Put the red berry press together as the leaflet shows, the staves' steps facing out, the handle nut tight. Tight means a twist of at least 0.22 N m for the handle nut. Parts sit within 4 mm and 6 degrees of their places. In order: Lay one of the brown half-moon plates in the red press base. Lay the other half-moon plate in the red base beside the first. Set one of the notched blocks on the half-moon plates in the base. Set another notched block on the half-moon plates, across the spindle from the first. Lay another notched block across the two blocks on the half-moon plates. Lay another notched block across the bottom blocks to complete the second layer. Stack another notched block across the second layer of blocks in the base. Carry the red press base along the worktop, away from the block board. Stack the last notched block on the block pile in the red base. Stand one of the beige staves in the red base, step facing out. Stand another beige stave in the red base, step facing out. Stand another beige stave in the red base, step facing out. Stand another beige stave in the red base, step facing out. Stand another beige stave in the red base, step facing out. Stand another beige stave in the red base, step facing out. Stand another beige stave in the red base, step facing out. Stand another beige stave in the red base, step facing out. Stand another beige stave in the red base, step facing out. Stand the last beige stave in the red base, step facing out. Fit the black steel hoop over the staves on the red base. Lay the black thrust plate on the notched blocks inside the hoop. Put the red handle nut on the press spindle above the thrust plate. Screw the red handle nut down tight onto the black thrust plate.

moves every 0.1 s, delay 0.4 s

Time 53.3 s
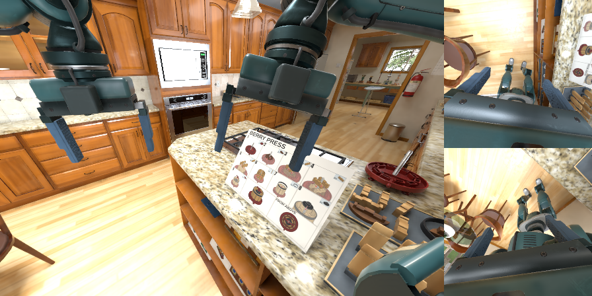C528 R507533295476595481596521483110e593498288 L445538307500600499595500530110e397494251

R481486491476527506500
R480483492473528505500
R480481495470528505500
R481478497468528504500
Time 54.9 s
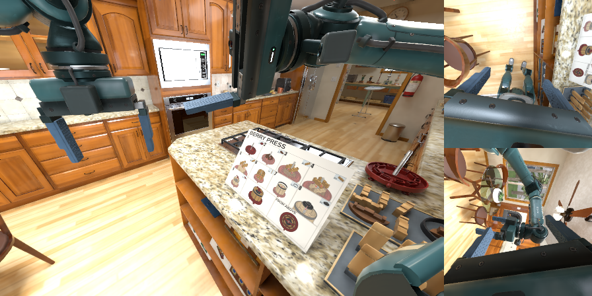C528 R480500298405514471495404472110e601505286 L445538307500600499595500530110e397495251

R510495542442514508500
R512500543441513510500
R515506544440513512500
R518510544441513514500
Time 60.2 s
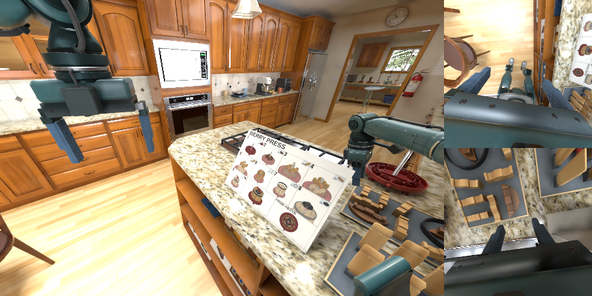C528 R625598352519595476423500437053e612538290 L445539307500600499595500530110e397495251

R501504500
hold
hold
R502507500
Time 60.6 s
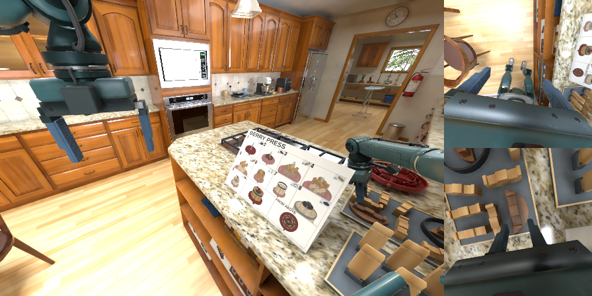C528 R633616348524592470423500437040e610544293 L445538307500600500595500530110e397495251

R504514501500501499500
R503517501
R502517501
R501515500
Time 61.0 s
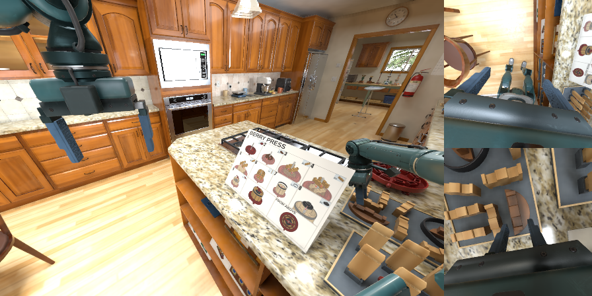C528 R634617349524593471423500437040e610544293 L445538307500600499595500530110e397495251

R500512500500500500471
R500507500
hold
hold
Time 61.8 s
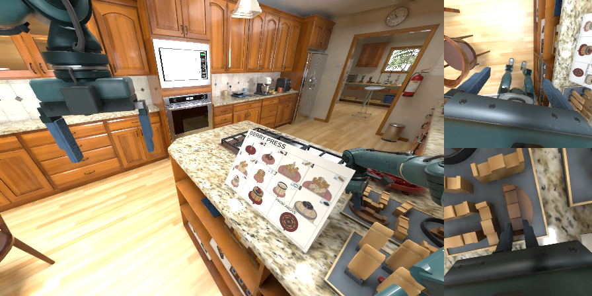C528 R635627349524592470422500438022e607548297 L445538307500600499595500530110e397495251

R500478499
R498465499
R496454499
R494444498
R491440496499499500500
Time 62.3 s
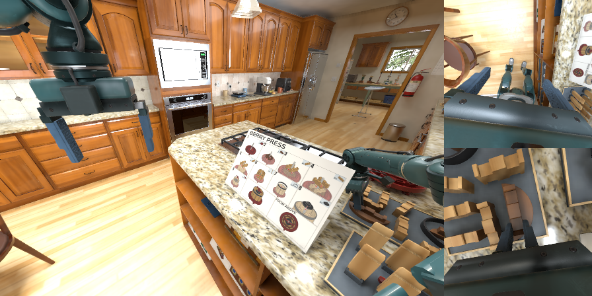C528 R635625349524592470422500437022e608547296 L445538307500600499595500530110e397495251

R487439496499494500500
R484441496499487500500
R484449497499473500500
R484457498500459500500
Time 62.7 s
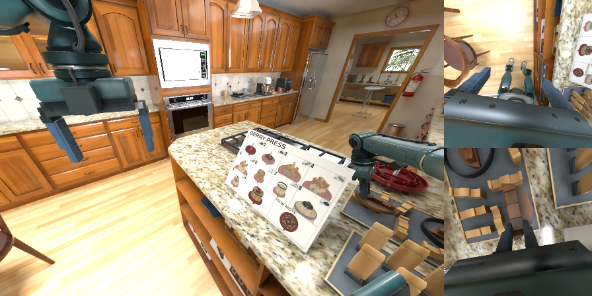C528 R634607348524592471422501438022e612542291 L445538307500600499595500530110e397495251

R485464499500453500500
R485468500500451500500
R484472500500451500500
R483474500500452499500
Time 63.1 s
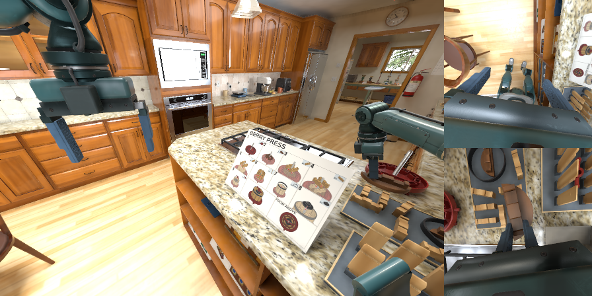C528 R628582347530593477437501422022e615539285 L445538307500600499595500530110e397495251

R481475500500452499500
R480476500500452500500
R479477500500452500500
R478477499500452500500
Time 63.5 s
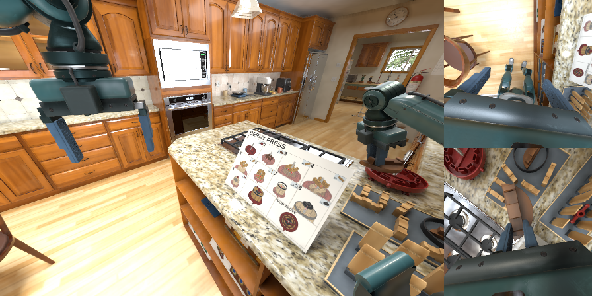C528 R621568347538593502502501400022e619542277 L445538307500600499595500530110e397495251

R477479498500452500500
R475480497500451499500
R474480495500451499500
R472480494500452500500
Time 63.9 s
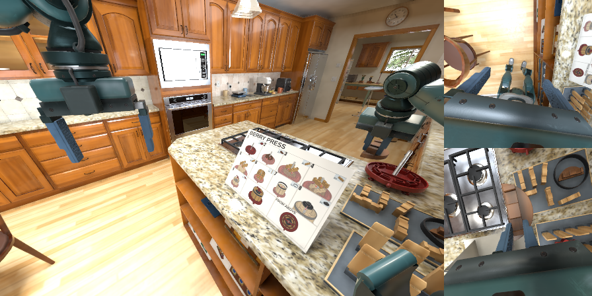C528 R612556347526592528573501432022e621545272 L445538307500600499595500530110e397495251

R470481493500452500500
R468483492501452500500
R465485490501451500500
R462488488501452499500
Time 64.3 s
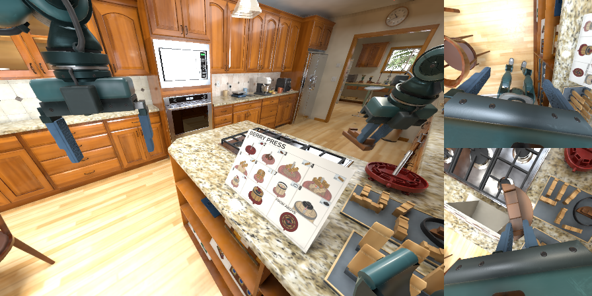C528 R601547345501593538600500496022e621545271 L445538307500600499595500530110e397495251

R460493488500458499500e494489511
R459501488500465500500e496489507 Le500500500
R461513489500479500500
R467524490
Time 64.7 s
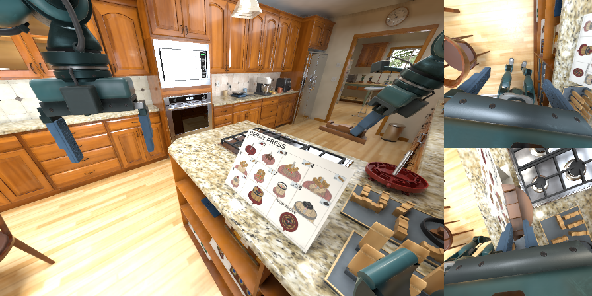C528 R588541342479593531583501555022e620542274 L445538307500600499595500530110e397495251

R476538493
R483545496500500501500
R491541498
R496530499
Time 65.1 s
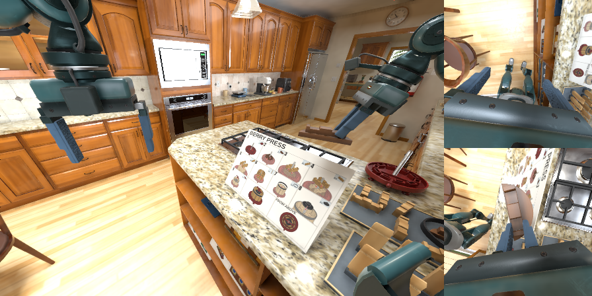C528 R571542338467593518546500589022e619538277 L445539307500600499595500530110e397495251

R499516500
R500505500
hold
hold
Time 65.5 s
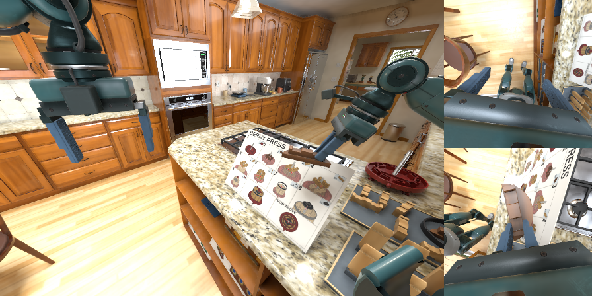C528 R563558335467593517545500589022e621544273 L445538307500600499595500530110e397495251

hold
B502501500
B505502500
B509504499
B512505499
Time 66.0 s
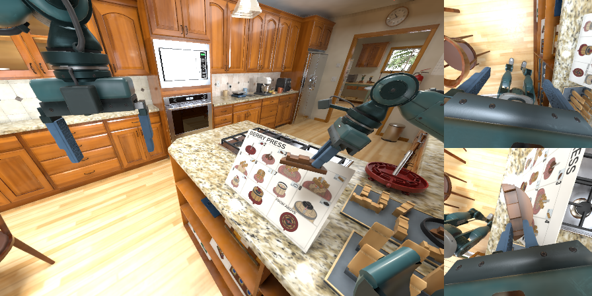C528 R563563335467593517545500589022e621546272 L445538307500600499595500530110e397495251

B516507499
B520509500
B524510499
B527511499
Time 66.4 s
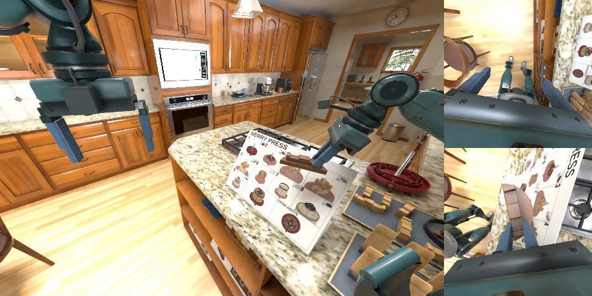C528 R563563335467593517545500589022e622546271 L445538307500600500595500530110e397495250

B531513499
B534515499
B537516498
B540517498
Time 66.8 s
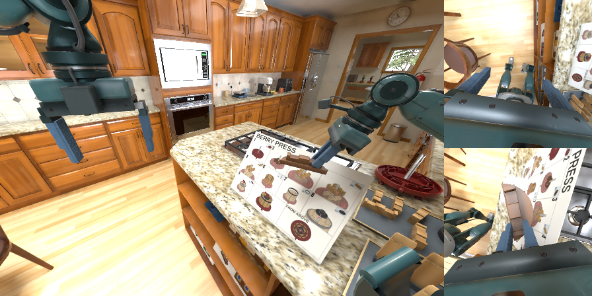C528 R563563335467593517545500589022e621546272 L445538307500600500595500530110e397495251

B543518498
B546520499
B549521499
B552522498
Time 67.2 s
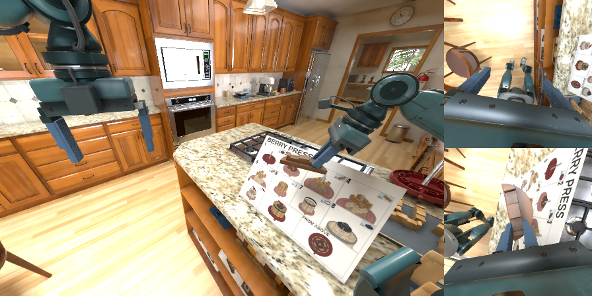C528 R563563335467593517545500589022e623546270 L445538307500600500595500530110e399495249

B554523497
B556524498
B558525498
B561526498
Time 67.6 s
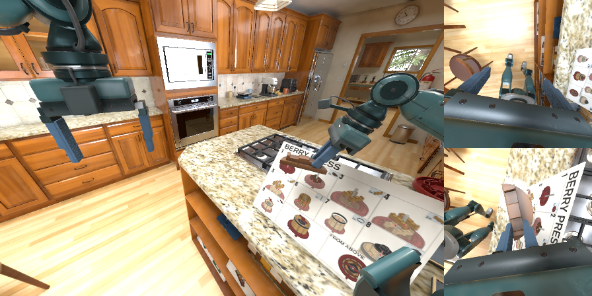C528 R563563335467593517545500589022e621546272 L445538307500600500595500530110e397495251

B563526497
B565527497
B565528497
B567529498
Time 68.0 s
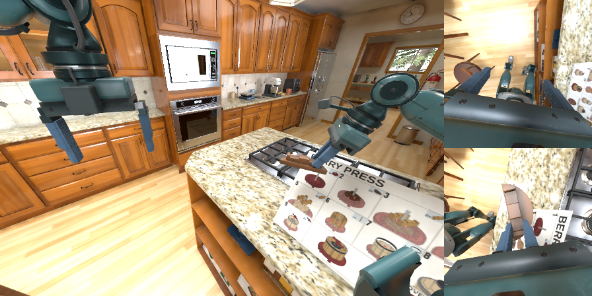C528 R563563335467593517545500589022e621546272 L445538307500600500595500530110e397495251

B569529498
B570530497
B570530497
B571530497
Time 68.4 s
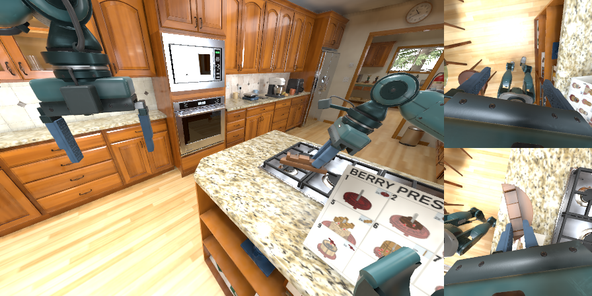C528 R563563335467593517545500589022e624546269 L445538307500600499595500530110e399495248

B571530497
B571530497
B571530498
B571530498
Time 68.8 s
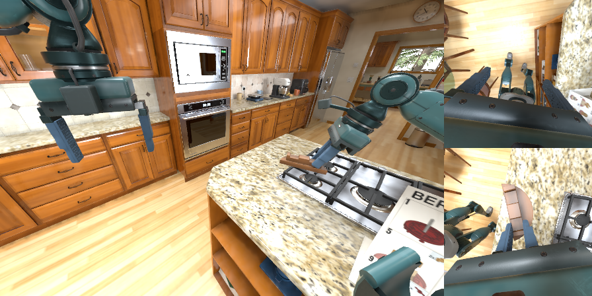C528 R563563335467593517545500589022e621546272 L445538307500600500595500530110e397495251

B571530497
B571530497
B570530497
B569530497
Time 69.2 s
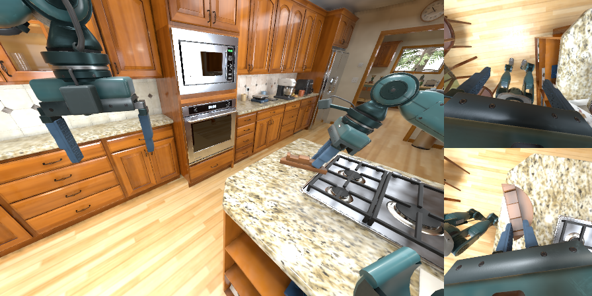C528 R563563335467593517545500589022e624546269 L445538307500600499595500530110e400494248

B567529497
B567528498
B565527498
B563527498
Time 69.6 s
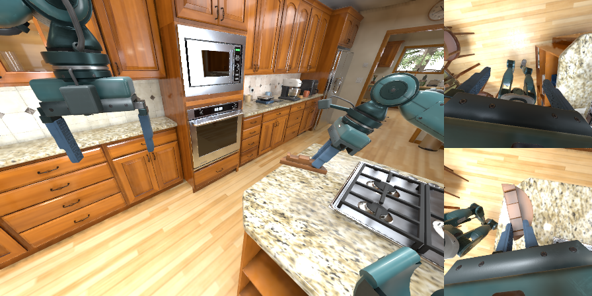C528 R563563335467593517545500589022e624546269 L445538307500600499595500530110e400495248

B561526497
B559525497
B558525498
B554523498
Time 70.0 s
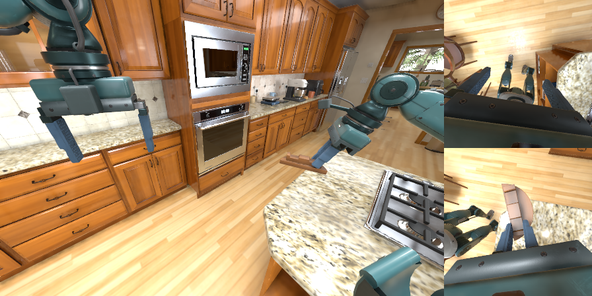C528 R563563335467593517545500589022e621546272 L445538307500600499595500530110e397494251

B551522498
B550521498
B547520498
B544519498
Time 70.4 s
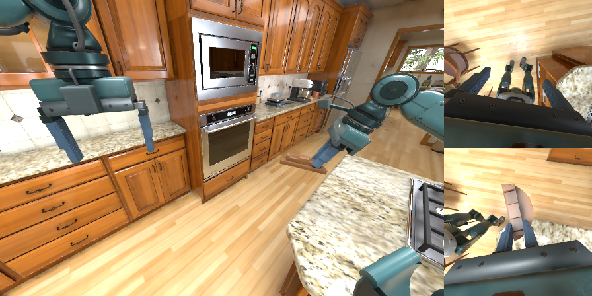C528 R563563335467593517545500589022e623546269 L445538307500600499595500530110e399494248

B541517499
B538516499
B534515499
B532514498
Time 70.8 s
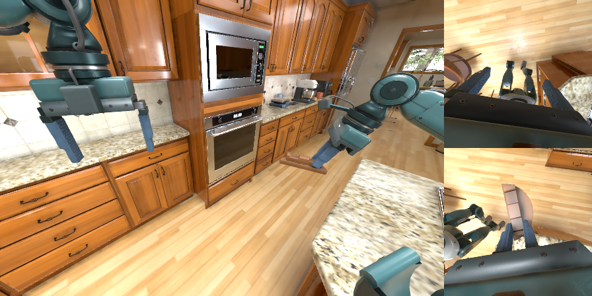C528 R563563335467593517545500589022e622546271 L445539307500600499595500530110e397494250

B528512499
B524510499
B521509499
B517507499
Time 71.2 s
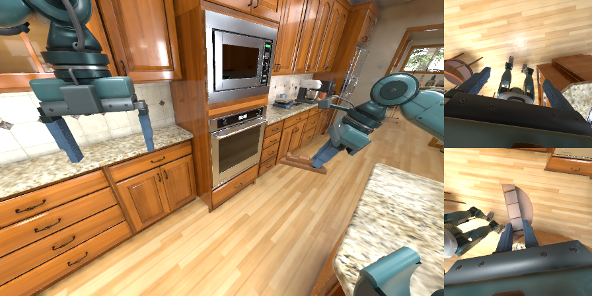C528 R563563335467593517545500589022e623546270 L445538307500600499595500530110e398494249

B514506500
B510504500
B506503500
hold
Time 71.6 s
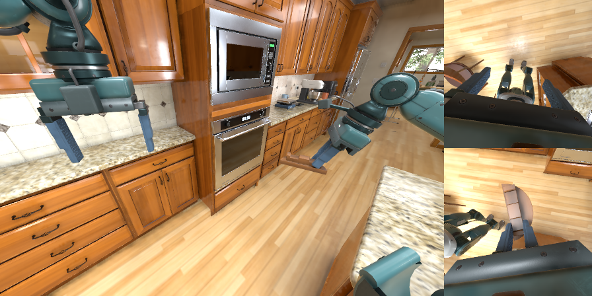C528 R563563335467593517545500589022e622546271 L445538307500600499595500530110e398495250

hold
hold
hold
hold
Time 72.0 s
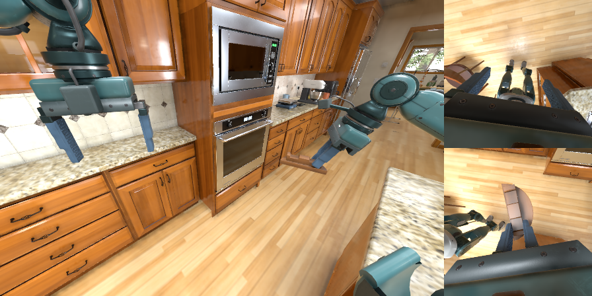C528 R563563335467593517545500589022e622546271 L445538307500600499595500530110e397494251

hold
hold
hold
B502501497
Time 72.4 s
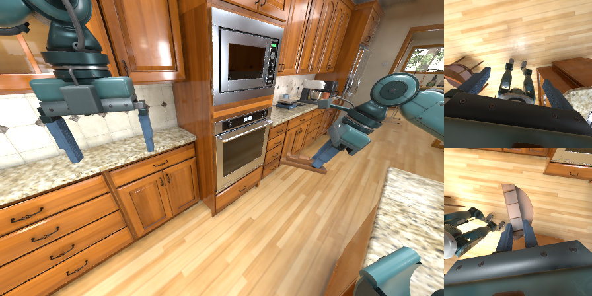C528 R563563335467593517545500589022e621546272 L445538307500600499595500530110e397495251

B505502491
B509504484
B512505477
B516507470
B519508464
B523509458
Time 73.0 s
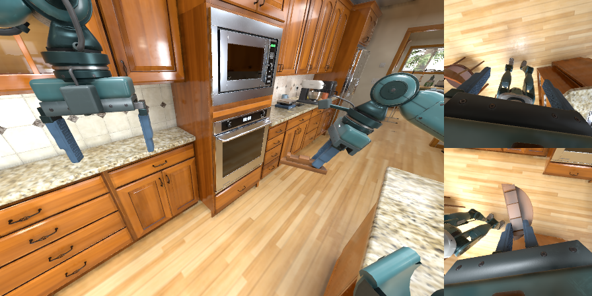C528 R563563335467593517545500589022e621546271 L445538307500600500595500530110e397495252

B526510452
B529511447
B532512442
B535514437
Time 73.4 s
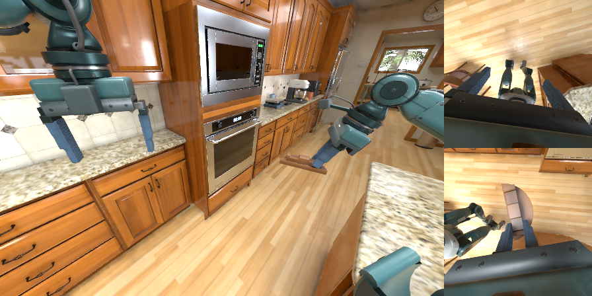C528 R563563335467593517545500589022e621546272 L445538307500600500595500530110e397495251

B538515432
B540515428
B542515424
B543515422
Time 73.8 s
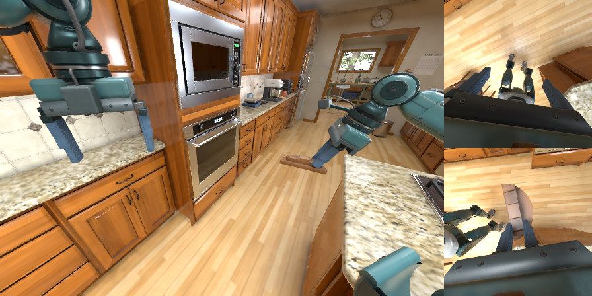C528 R563563335467593517545500589022e621546272 L445538307500600499595500530110e397495251

B544516419
B546516415
B547517415
B548517414
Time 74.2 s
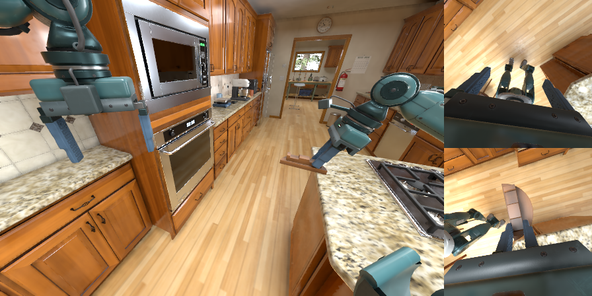C528 R563563335467593517545500589022e622546272 L445538307500600499595500530110e397495251

B548517414
B547517414
B547517414
B547517414
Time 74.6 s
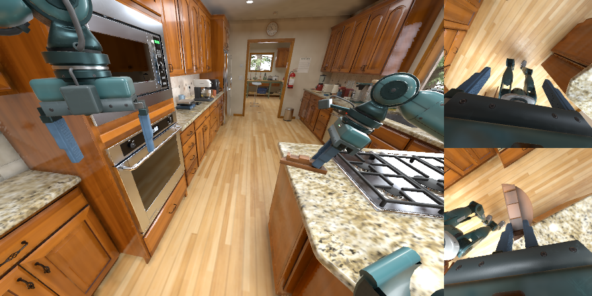C528 R563563335467593517545500589022e621546270 L445538307500600499595500530110e396495256

B547516416
B545516419
B543516422
B541515425
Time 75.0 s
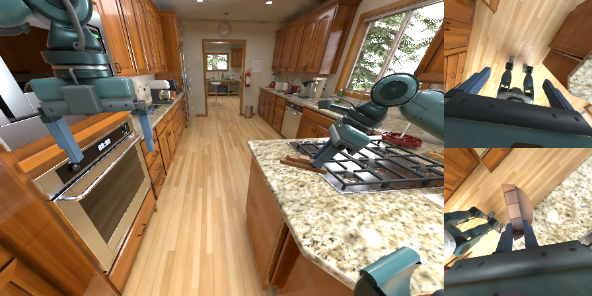C528 R563563335467593517545500589022e621546272 L445538307500600499595500530110e397495251

B540515427
B537514433
B534513437
B532512441
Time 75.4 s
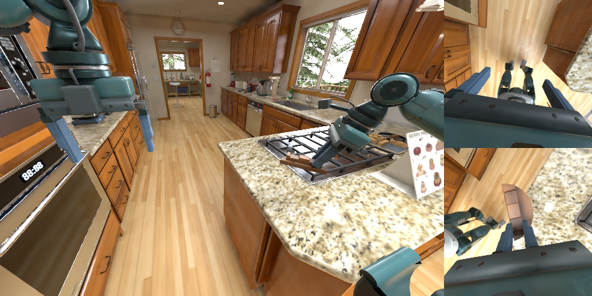C528 R563563335467593517545500589022e621546270 L445538307500600499595500530110e397495256

B529511446
B527510452
B523509458
B519508464
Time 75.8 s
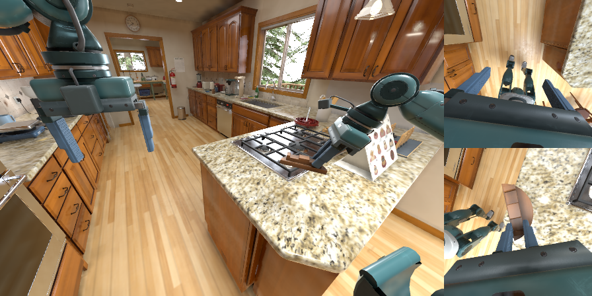C528 R563563335467593517545500589022e622546272 L445538307500600499595500530110e397495251

B516507470
B513506477
B509504484
B505502490
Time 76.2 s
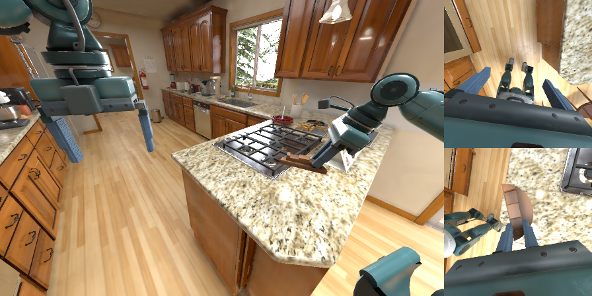C528 R563563335467593517545500589022e622546271 L445538307500600499595500530110e397494251

B502501496
B503502499
B507504500
B512506500
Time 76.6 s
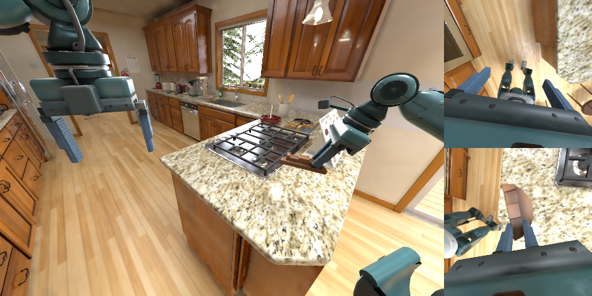C528 R563563335467593517545500589022e622546271 L445538307500600499595500530110e397494251

B517509500
B522511500
B526514500
B531516500
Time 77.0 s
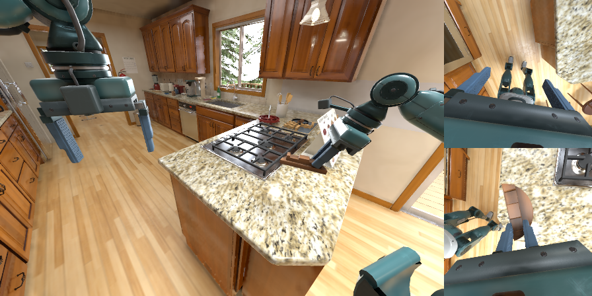C528 R563563335467593517545500589022e621546272 L445538307500600500595500530110e397495251

B535518499
B538520499
B541522499
B545523500
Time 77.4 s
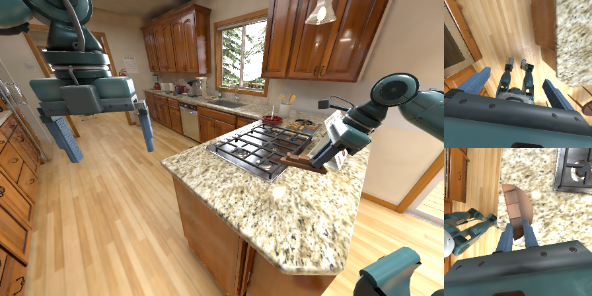C528 R563563335467593517545500589022e621546272 L445538307500600500595500530110e397495251

B549525500
B552527500
B555529499
B558530499
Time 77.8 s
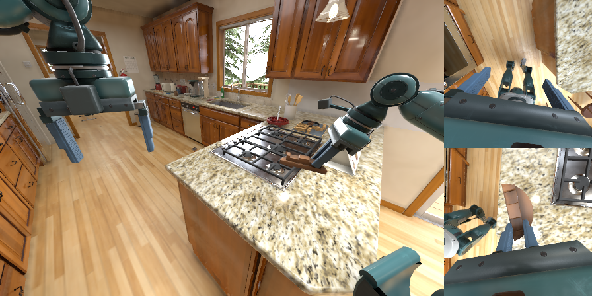C528 R563563335467593517545500589022e619546274 L445538307500600500595500530110e395495253

B560531499
B562532499
B564533499
B566534500
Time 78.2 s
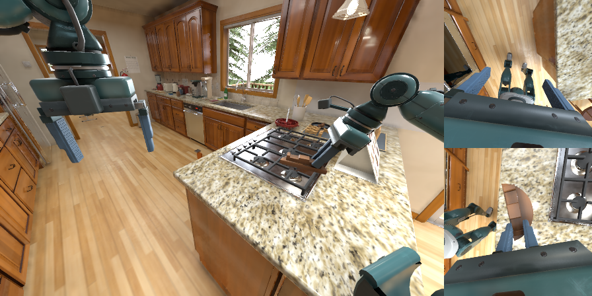C528 R563563335467593517545500589022e619546274 L445538307500600500595500530110e394495254

B567535500
B568536499
B568535499
B568535499
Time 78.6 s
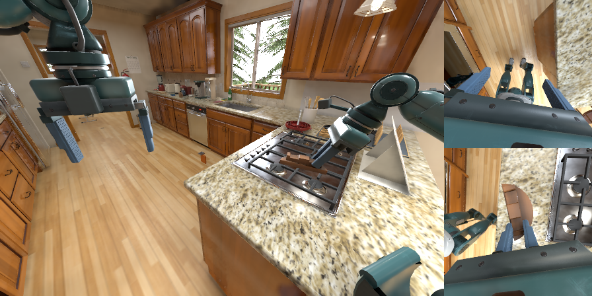C528 R563563335467593517545500589022e621546272 L445538307500600500595500530110e397495251

B567535499
B566535499
B566534500
B565534500
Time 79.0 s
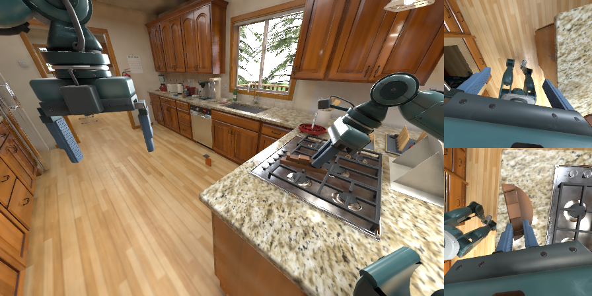C528 R563563335467593517545500589022e619546275 L445538307500600499595500530110e394495254

B563533499
B561532499
B560531499
B558530500
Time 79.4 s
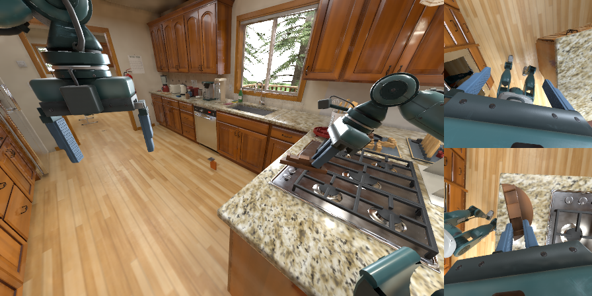C528 R563563335467593517545500589022e619546275 L445538307500600500595500530110e394495254

B555528500
B552527499
B548525499
B544523499
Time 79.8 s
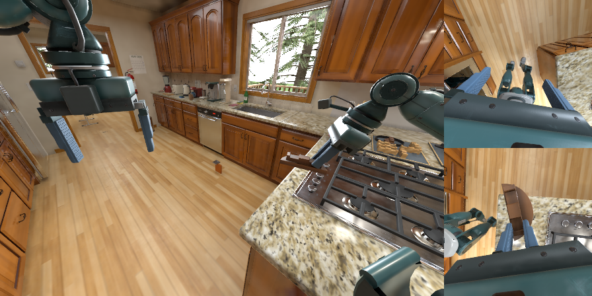C528 R563563335467593517545500589022e621546272 L445538307500600499595500530110e397495251

B541521500
B538520500
B534518500
B529515499
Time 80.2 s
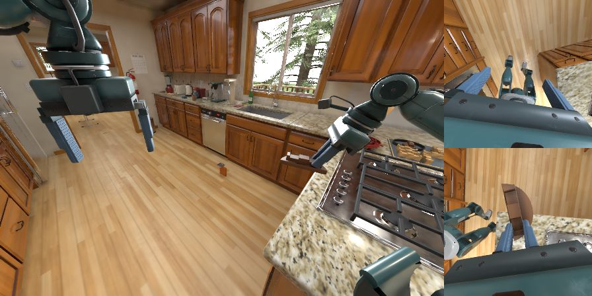C528 R563563335467593517545500589022e621546271 L445538307500600499595500530110e397494251

B525513499
B521511500
B516508500
B512506500
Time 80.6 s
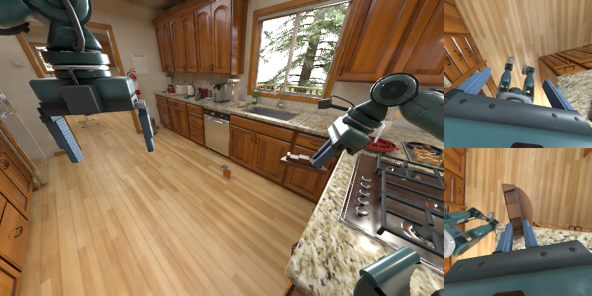C528 R563563335467593517545500589022e622546271 L445539307500600499595500530110e397494250

B507503500
hold
hold
hold
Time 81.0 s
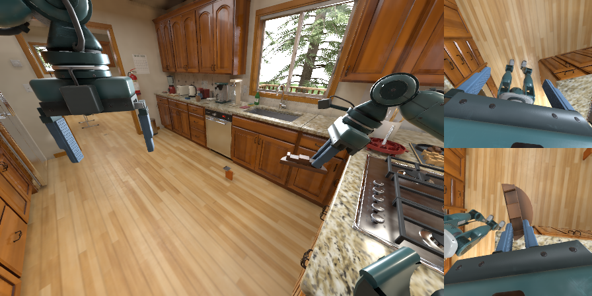C528 R563563335467593517545500589022e621546272 L445539307500600499595500530110e397495251

hold
hold
B500500499
B503501495
